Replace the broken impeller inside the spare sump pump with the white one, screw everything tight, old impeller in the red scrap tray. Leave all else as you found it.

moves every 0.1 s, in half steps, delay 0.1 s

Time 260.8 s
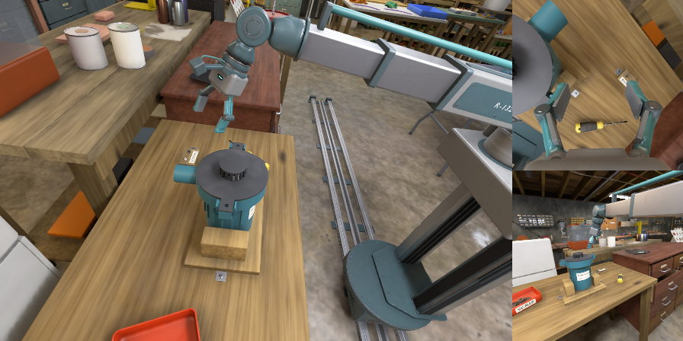C544 R475590388464592487428482567077e521540394

R441586595526464478500
R443594589524464477500
R446600589521464478500
R448602585518464476500
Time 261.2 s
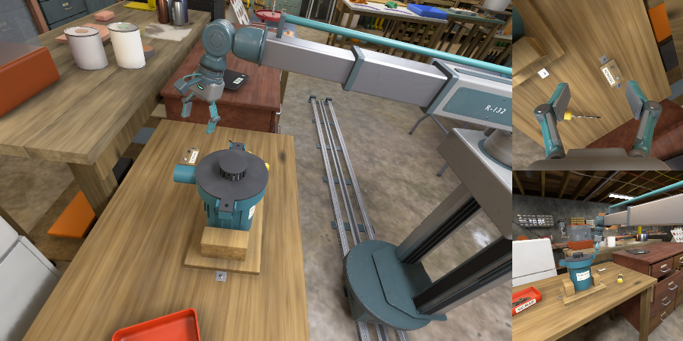C544 R466605404478597494414484548077e503551404

R450604582515462476500
R448604581512462474500
R450604578508464477500
R460600562506472480500
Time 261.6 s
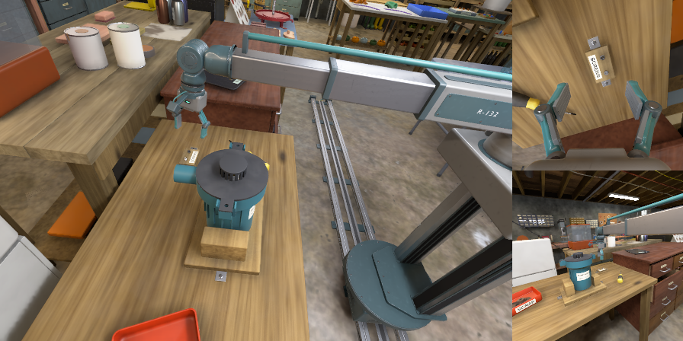C544 R457623418494600499404494526077e485566415

R474594545504480486500
R487580525
R494560510
R499536502
